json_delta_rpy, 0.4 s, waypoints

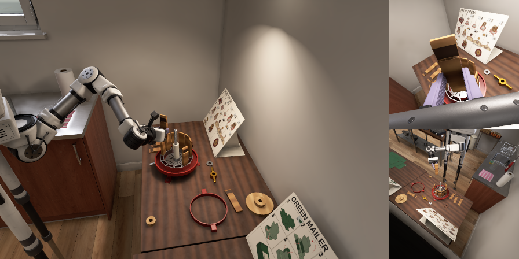R 730 -195 1131, 77 47 -42, 52 -85 0, 32. Base. Camera 302 -956 1730, 52 64 -57, 79 -62 2

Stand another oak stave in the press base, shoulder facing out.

{"arm": {"position": {"x": -3.2, "y": 0.7, "z": -150.7}, "rotation": {"roll": 0.0, "pitch": 0.0, "yaw": 0.5}, "grip": 0.00}, "base": {"forward": 0.1, "left": 0.0, "turn_left": 0.0}}
